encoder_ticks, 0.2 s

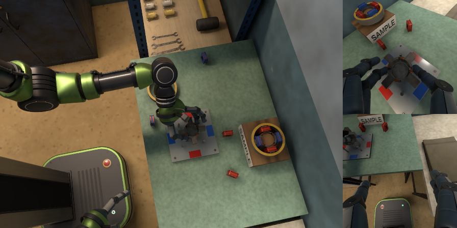R joints 2 -42 130 49 -61 59, 341 -154 129, 64 0 -77, 0 -100 0, 126, tips 0 -75 146, 12 74 147, -12 74 147. L joints 1 8 82 48 -96 22, 579 81 81, 52 -45 -73, -76 -62 -16, 57, tips 0 34 146, 12 -50 147, -12 -31 149. Torso joints 772. Base. Camera 468 -118 982, 6 28 -96, 98 -20 0
2068,1567,3529,2605,1359,2718,126,0,-75,146,12,74,147,-12,74,147,2054,2144,2983,2599,956,2303,57,0,34,146,12,-50,147,-12,-31,149,772,0,0,2048

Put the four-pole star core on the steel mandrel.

2068,1567,3529,2605,1359,2717,126,0,-75,146,12,74,147,-12,74,147,2055,2146,2967,2598,964,2292,42,0,27,145,12,-50,147,-12,-20,147,773,0,0,2048
